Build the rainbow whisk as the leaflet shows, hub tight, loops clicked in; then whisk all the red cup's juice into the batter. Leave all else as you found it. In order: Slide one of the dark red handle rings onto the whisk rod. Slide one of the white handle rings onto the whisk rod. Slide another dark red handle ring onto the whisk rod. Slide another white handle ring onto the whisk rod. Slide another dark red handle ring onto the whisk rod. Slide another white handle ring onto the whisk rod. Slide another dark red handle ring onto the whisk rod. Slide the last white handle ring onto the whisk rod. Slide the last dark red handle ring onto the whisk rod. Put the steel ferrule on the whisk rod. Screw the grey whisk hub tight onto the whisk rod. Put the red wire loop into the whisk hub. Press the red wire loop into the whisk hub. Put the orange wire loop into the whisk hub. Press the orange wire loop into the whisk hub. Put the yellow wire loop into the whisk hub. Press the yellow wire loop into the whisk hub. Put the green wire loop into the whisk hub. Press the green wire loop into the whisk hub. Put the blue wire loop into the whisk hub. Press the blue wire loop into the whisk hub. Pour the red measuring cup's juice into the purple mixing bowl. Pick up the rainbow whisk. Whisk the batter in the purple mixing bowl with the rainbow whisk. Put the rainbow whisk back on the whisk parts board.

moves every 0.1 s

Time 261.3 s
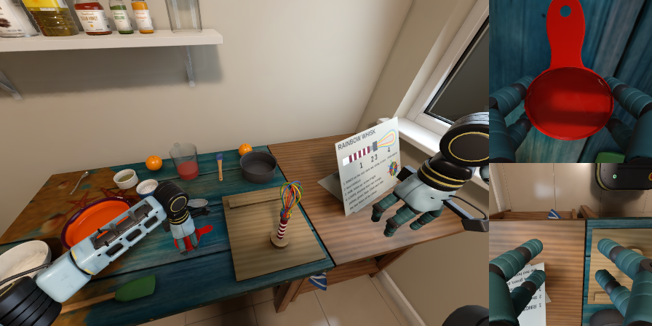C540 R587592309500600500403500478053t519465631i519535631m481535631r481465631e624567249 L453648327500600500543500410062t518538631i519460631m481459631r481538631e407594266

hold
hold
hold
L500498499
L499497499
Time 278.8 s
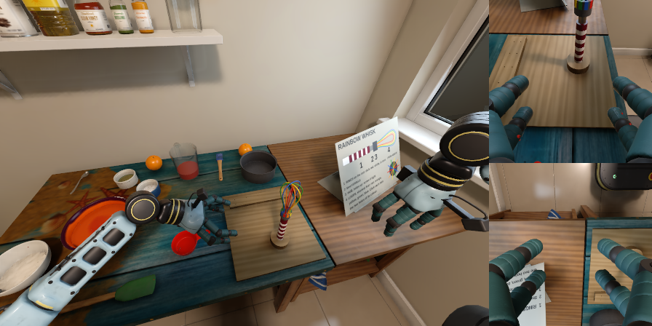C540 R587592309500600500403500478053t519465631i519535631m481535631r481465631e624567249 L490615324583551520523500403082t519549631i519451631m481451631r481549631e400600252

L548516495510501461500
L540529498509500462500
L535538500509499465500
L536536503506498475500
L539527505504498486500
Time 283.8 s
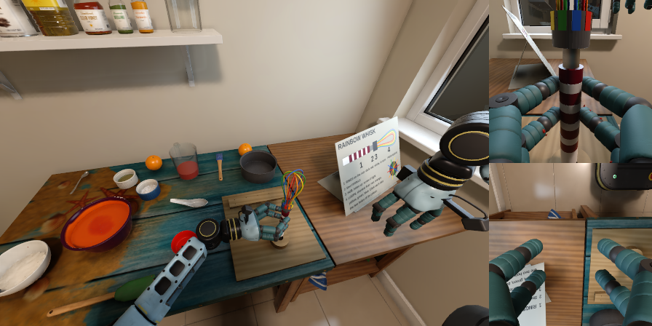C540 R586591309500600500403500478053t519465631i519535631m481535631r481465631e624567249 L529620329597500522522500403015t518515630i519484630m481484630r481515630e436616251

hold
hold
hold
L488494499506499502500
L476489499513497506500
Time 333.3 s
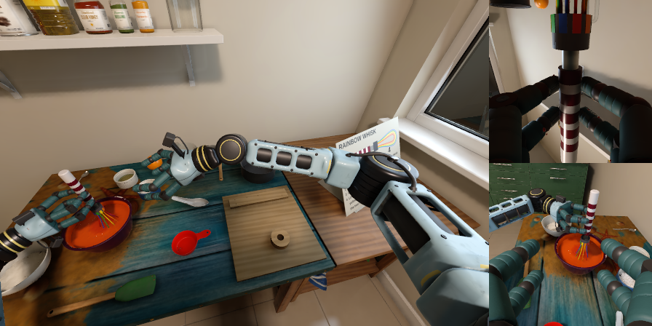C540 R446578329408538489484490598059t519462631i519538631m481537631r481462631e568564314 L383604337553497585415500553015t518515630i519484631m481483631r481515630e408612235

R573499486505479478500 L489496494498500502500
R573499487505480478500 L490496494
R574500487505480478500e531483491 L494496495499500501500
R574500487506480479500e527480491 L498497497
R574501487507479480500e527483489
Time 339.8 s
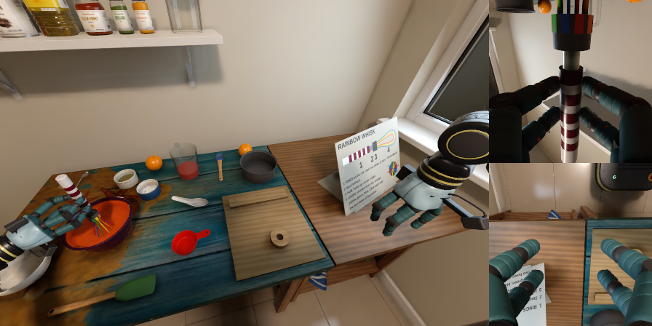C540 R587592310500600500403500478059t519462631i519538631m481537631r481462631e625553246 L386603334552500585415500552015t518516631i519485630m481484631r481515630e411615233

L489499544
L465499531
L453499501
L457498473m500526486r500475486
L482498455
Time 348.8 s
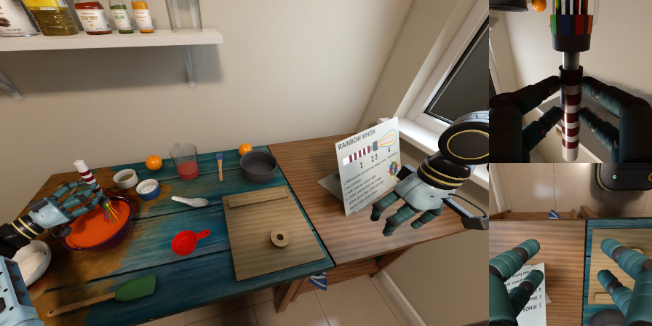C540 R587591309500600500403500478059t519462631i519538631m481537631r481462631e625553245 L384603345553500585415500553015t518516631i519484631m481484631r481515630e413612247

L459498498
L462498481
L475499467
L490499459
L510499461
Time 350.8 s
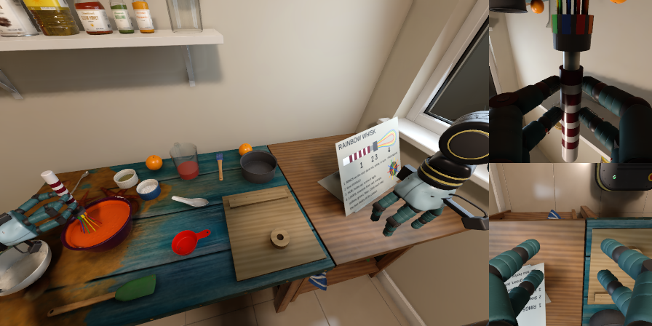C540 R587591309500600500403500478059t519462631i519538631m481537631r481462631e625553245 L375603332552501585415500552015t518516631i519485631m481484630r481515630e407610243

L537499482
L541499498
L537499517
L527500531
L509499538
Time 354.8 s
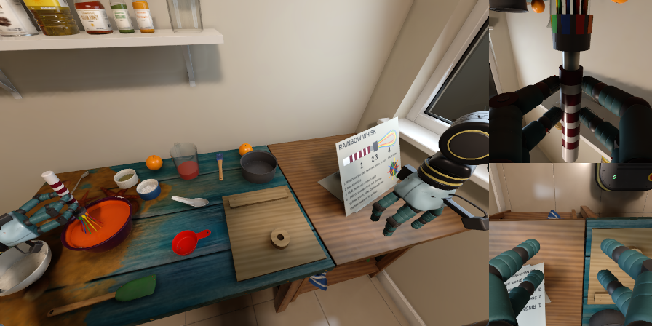C540 R587591309500600500403500478059t519462631i519538631m481537631r481462631e626553245 L376603332552500585415500552015t518516631i519485631m481484630r481515630e408610243

L549499494
L541499524
L521499544
L489499544
L464500531
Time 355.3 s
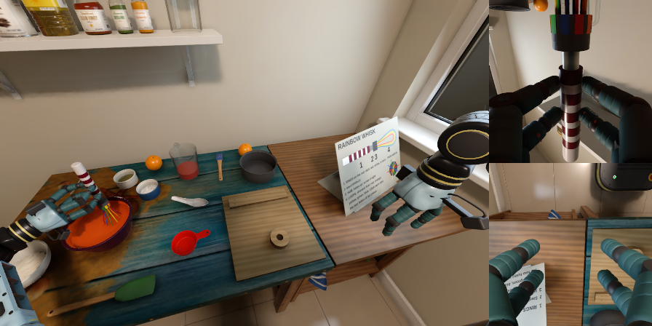C540 R587592309500600500403500478059t519462631i519538631m481537631r481462631e625553245 L384603344553500585415500553015t518516631i519484631m481485630r481516630e414613246

L453499501
L458498473
L482498454
L510498452e518524470
L536499470
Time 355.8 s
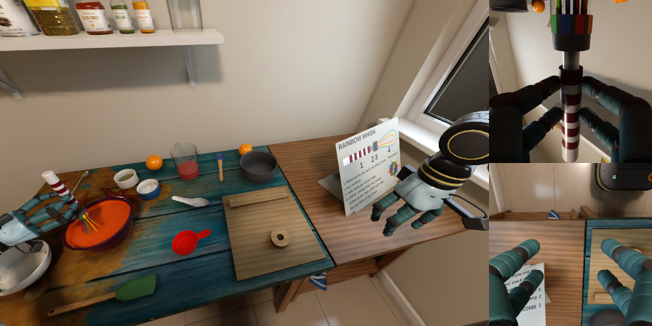C540 R587591309500600500403500478059t519462631i519538631m481537631r481462631e626553245 L376603332552500585415500552015t518516631i519484631m481484630r481515630e408610243

L549499494
L541499524
L520499543
L488499544
L464500531
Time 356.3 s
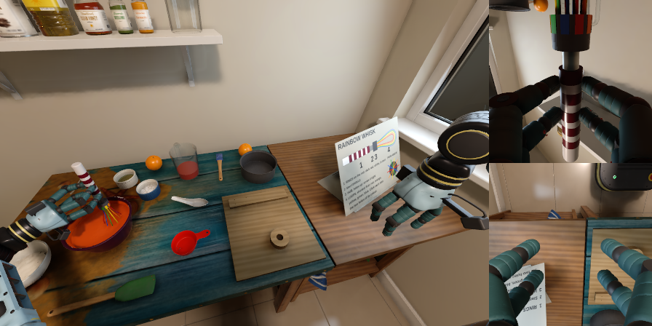C540 R587592309500600500403500478059t519462631i519538631m481537631r481462631e625553245 L384603344553500585415500553015t518516631i519484631m481485630r481516630e414613246

L453499501
L458498473
L482498455
L510498452
L536499470
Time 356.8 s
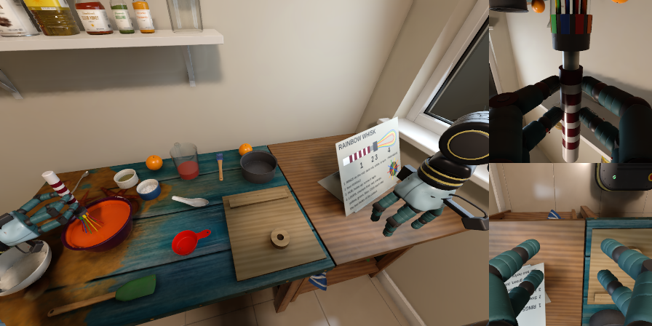C540 R587591309500600500403500478059t519462631i519538631m481537631r481462631e626553245 L376603332552500585415500552015t518516631i519484631m481485630r481516630e408610244

L549499494
L540499524t500483493m500534477r500468480
L520499543
L489499544
L464500531
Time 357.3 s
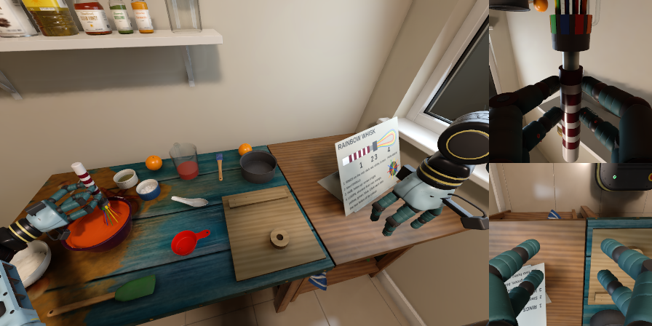C540 R587592309500600500403500478059t519462631i519538631m481537631r481462631e625553245 L384603344553500585415500553015t518516631i519484631m481485630r481516630e414613246

L453499501
L457498473
L482498454e498509479
L510498452
L536499470
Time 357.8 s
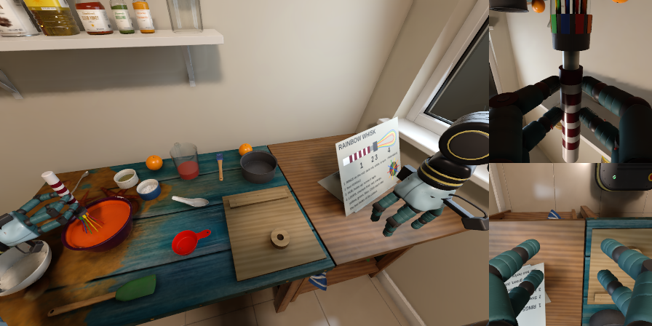C540 R587591309500600500403500478059t519462631i519538631m481537631r481462631e626553245 L376603332553500585415500553015t518516631i519484631m481485630r481516630e409610244

L549499495
L540499524
L520499543
L489499544
L464500531
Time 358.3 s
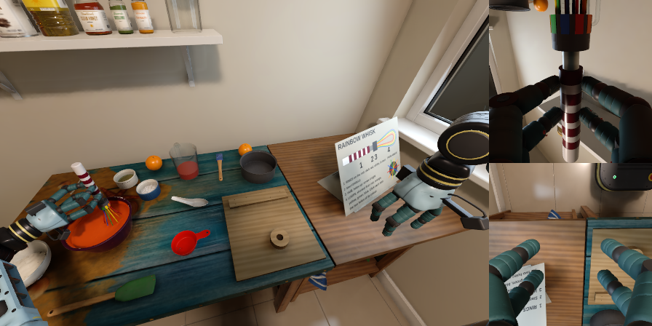C540 R587592309500600500403500478059t519462631i519538631m481537631r481462631e625553245 L384603344553500585415500553015t518516631i519484631m481485630r481516630e415613247

L453499501
L457498473
L482498454
L510499452
L536499470
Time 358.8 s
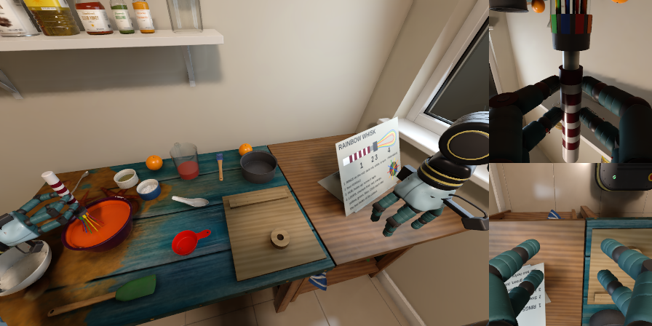C540 R587591309500600500403500478059t519462631i519538631m481537631r481462631e626553245 L376603332552500585415500552015t518516631i519484631m481485630r481516630e409610244

L549499495
L540499524t500481492i500527487m500529484r500472484
L520499543
L489499543t500481491i500528485m500514494r500486493
L464499531t500482492i500526486m500512495r500487494
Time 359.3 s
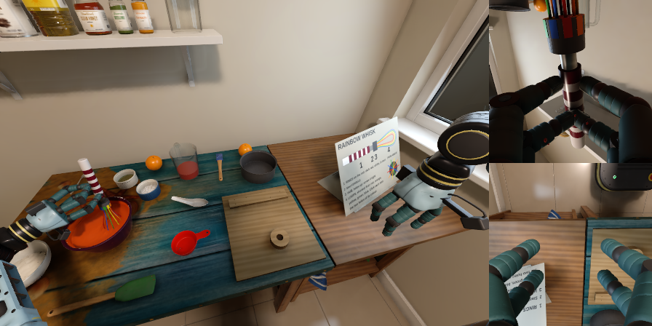C540 R587592309500600500403500478059t519462631i519538631m481537631r481462631e625553245 L384603344553500585415500553013t519515631i519486631m481499623r481507627e415613247

L453499501t500484493i500522489m500508497r500487493
L457498474t500486494i500519491m500504499r500488493
L482498455t500487495i500517492m500502501r500489494
L510498452t500488495i500515493m500500501r500491495
L536499469m500501501
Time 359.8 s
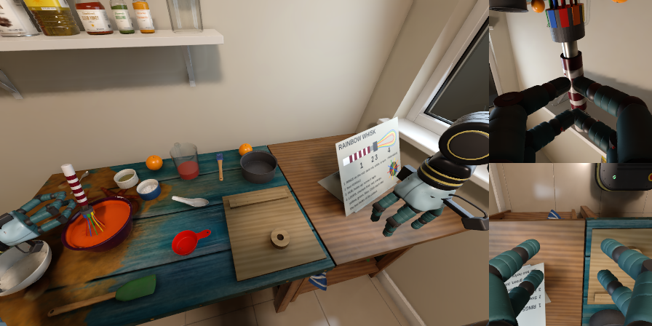C540 R587591309500600500403500478059t519462631i519538631m481537631r481462631e626553245 L374603334553500585415500553001t519510629i519493628m481499624r481507628e408610244

L549499494t500496499i500505498m500499502r500496498
L541500524t500507503i500490504m500488506r500508503e526509510
L520500544
L489500544
L464500531
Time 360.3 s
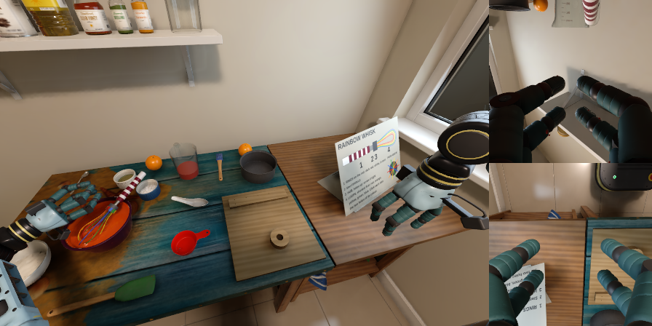C540 R587592309500600500403500478059t519462631i519538631m481537631r481462631e625553245 L384603344553500585415500553011t519514630i519486630m481487630r481514630e415613247

L453499501m500498501
L457499473
L482499455
L510499452
L536499470
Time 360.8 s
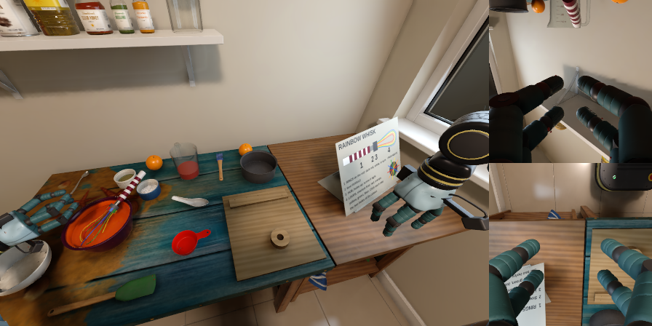C540 R587591309500600500403500478059t519462631i519538631m481537631r481462631e626553245 L376603332553500585415500553012t519514631i519485631m481486631r481515631e409610245

L549499494
L540500524
L521500540
L493500526
L474499501
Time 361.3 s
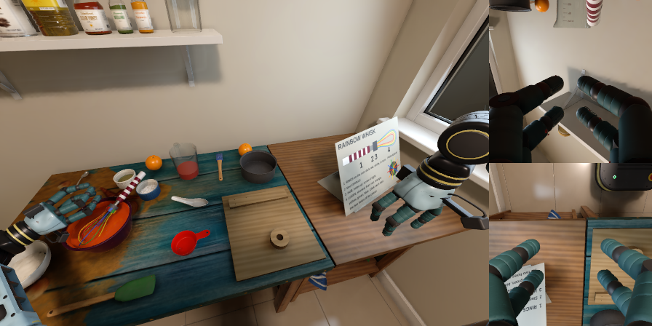C540 R587592309500600499403500478059t519462631i519538631m481537631r481462631e625553245 L385603340553500585415500553012t519514631i519485631m481486631r481515631e416614246

L474499488
L485498490
hold
hold
hold
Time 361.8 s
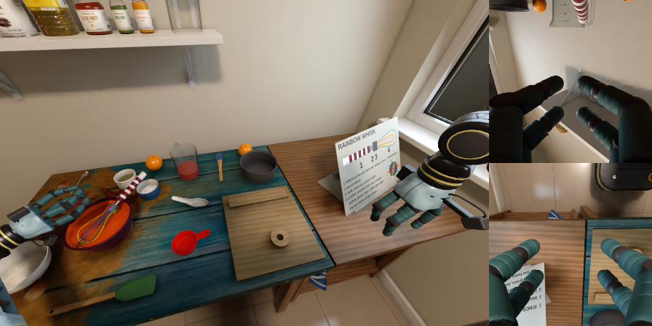C540 R587592309500600500403500478059t519462631i519538631m481537631r481462631e625553245 L380603338553500585415500553012t519514631i519485631m481486631r481515631e411612246

hold
hold
hold
hold
hold
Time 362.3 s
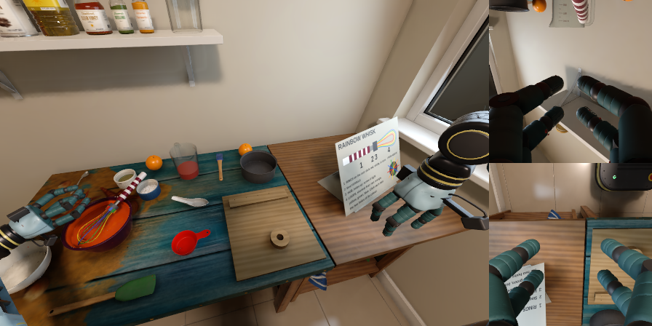C540 R587591309500600500403500478059t519462631i519538631m481537631r481462631e625553245 L380603338553500585415500553012t519514631i519485631m481486631r481515631e412612246

L498500508
L494500514
L481500506
L471500490
L484500470
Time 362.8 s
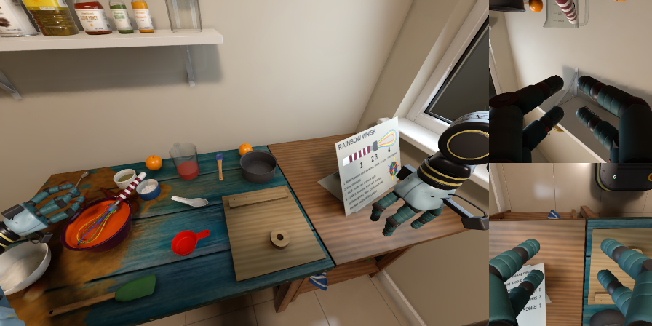C540 R587592309500600500403500478059t519462631i519538631m481537631r481462631e625553245 L373603339553500585415500553012t519514631i519485631m481486631r481515631e407608248

L508499460
L535499472e534527479
L549499495
L541499524
L521500543
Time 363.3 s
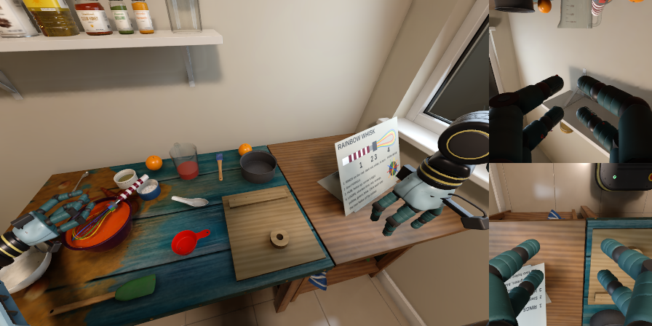C540 R587592309500600500403500478059t519462631i519538631m481537631r481462631e625553246 L387603336553500585415500553013t519514631i519485631m481486631r481515631e417616243

L489499544
L464500531
L453499501
L458499474
L482499455
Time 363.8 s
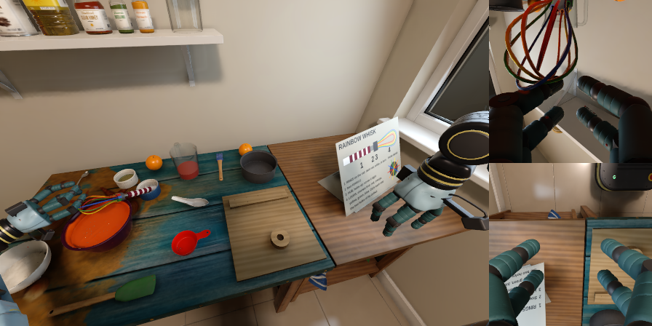C540 R587591309500600500403500478059t519462631i519538631m481537631r481462631e625553245 L375603342553500585415500553013t519514631i519485631m481486631r481515631e407607250

L509498452
L536499470
L548499494
L540500524
L520500543
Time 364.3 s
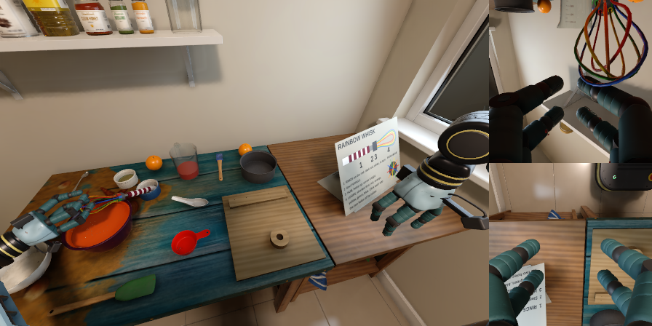C540 R587592309500600500403500478059t519462631i519538631m481537631r481462631e625553246 L387603336553500585415500553013t519514631i519485631m481486631r481515631e417616242

L489499544
L464499531
L453499501
L458499474
L482499455
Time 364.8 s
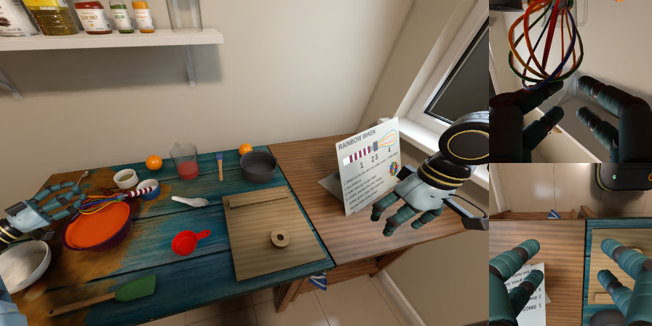C540 R587591309500600500403500478059t519462631i519538631m481537631r481462631e625553245 L373603340553500585415500553013t519514631i519485631m481486631r481515631e407606250

L510499452
L536499469
L549499494
L540499524
L520499543
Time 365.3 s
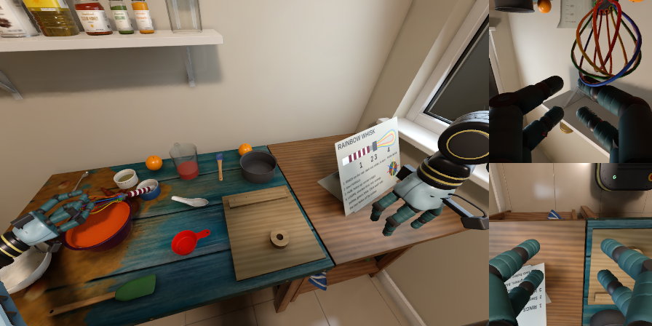C540 R587592309500600500403500478059t519462631i519538631m481537631r481462631e625553246 L387603336553500585415500553013t519514631i519485631m481486631r481515631e417616242

L489500544
L464500531
L453499501
L457499474
L482498455
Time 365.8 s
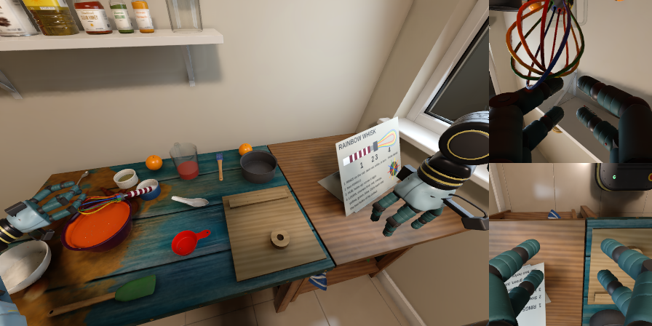C540 R587591309500600500403500478059t519462631i519538631m481537631r481462631e625553245 L373603340553500585415500553013t519514631i519485631m481486631r481515631e407606250

L510499452
L536499469e535528477
L548499494e539522490
L540499524
L520500543
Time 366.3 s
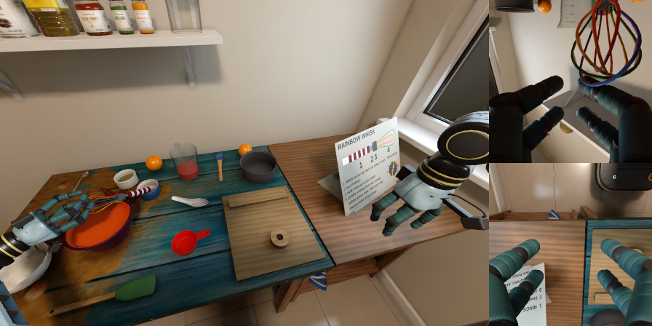C540 R587592309500600500403500478059t519462631i519538631m481537631r481462631e625553246 L387603336553500585415500553013t519514631i519485631m481486631r481515631e417616243

L489500544
L464500531
L453499501e461474508
L458499474e466488483
L481499455e487509464
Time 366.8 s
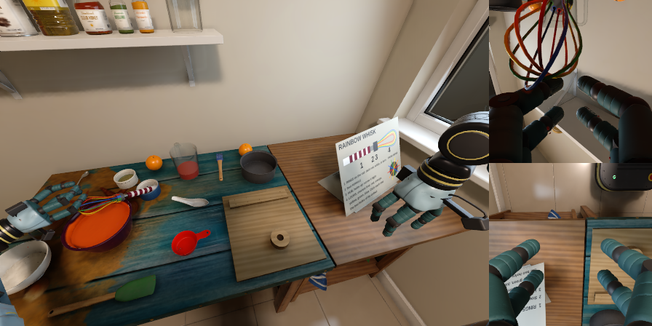C540 R587592309500600500403500478059t519462631i519538631m481537631r481462631e625553245 L373604340553500585415500553013t519514631i519485631m481486631r481515631e406606249

L509499452e510524458
L536498470
L549499494
L540499524
L520500543
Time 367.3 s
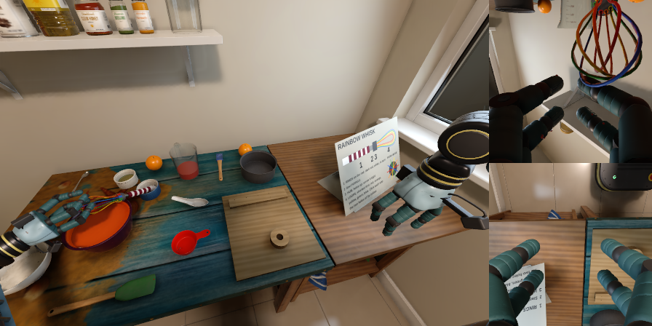C540 R587592310500600500403500478059t519462631i519538631m481537631r481462631e625553246 L387603336553500585415500553013t519514631i519485631m481486631r481515631e414616238

L488499544
L464500531
L453499501
L458499474e484487505
L482498455e506509490
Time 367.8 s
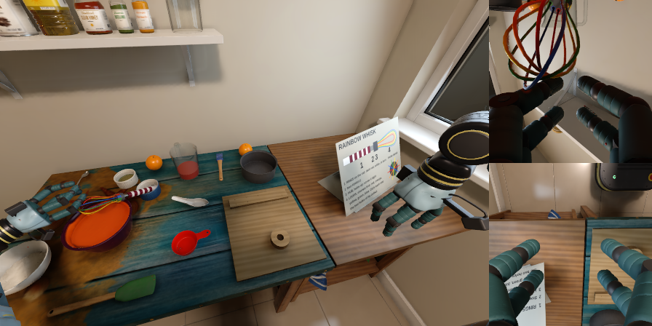C540 R587591309500600500403500478059t519462631i519538631m481537631r481462631e625553245 L374603342553500585415500553013t519514631i519485631m481486631r481515631e405607248

L510499452
L536500470
L548499494
L540499524
L520500543
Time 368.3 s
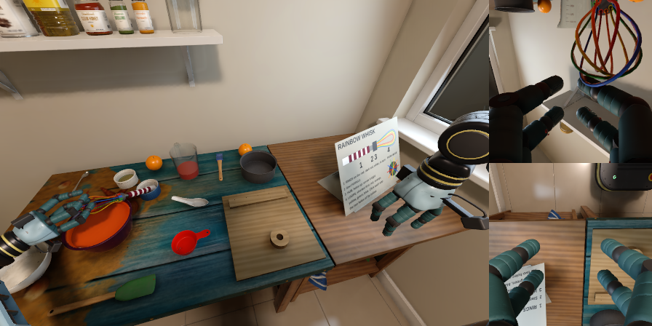C540 R587592309500600500403500478059t519462631i519538631m481537631r481462631e625553246 L387603336553500585415500553013t519514631i519485631m481486631r481515631e417616243

L488500544
L464500531
L453499501e461474507
L458499473e466487483
L481498454e487509463
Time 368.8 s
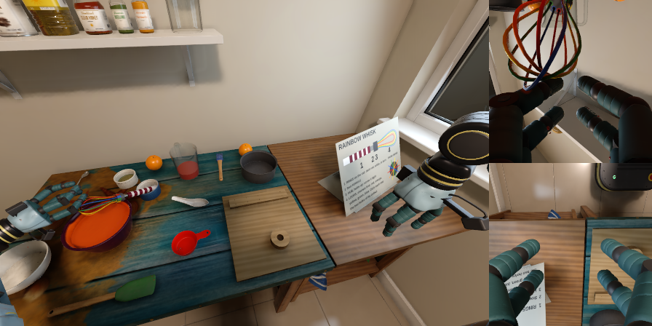C540 R587592309500600500403500478059t519462631i519538631m481537631r481462631e625553245 L373604340553500585415500553013t519514631i519485631m481486631r481515631e406607249

L509498451
L536498470
L549499495
L540500524
L521500540
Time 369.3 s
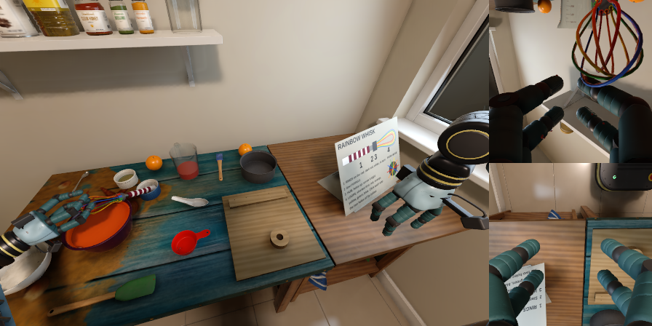C540 R587592310500600500403500478059t519462631i519538631m481537631r481462631e625553246 L387603336553500585415500553013t519514631i519485631m481486631r481515631e414616238

L492499526
L473499502
L474499488
L486499490
L496499496
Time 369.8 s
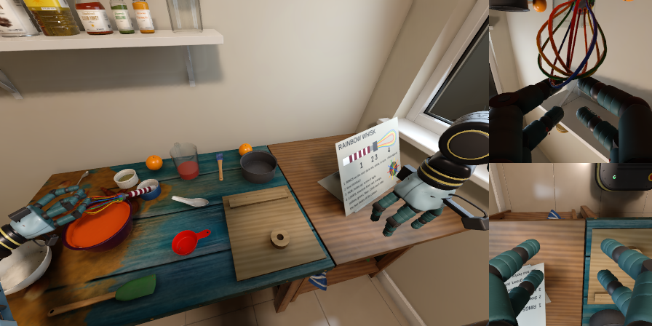C540 R587591309500600500403500478059t519462631i519538631m481537631r481462631e625553245 L380603338553500585415500553013t519514631i519485631m481486631r481515631e410612243

hold
hold
L500493499
L498486497
L494482489
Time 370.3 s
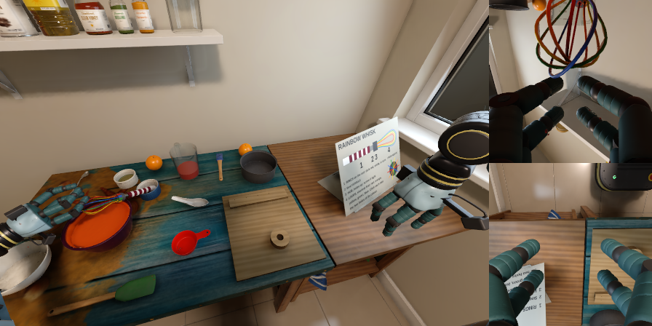C540 R587591309500600500403500478059t519462631i519538631m481537631r481462631e625553245 L380600338553500585415500553013t519514631i519485631m481486631r481515631e409611243

L488482479
L481484467
L475487460
L473489456
L473490456
